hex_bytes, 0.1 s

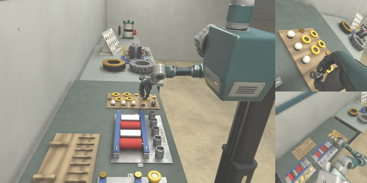R 77 602 1228, 0 100 0, -51 0 86, 22, tips 15 28 124, 24 65 125, 6 65 125, -10 40 60, -21 40 55. Base. Camera 693, 2 42 91, 100 -5 0

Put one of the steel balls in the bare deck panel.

8887087BE7FB8016F1ED18008008008008008008008008008018057EF800800800800800800
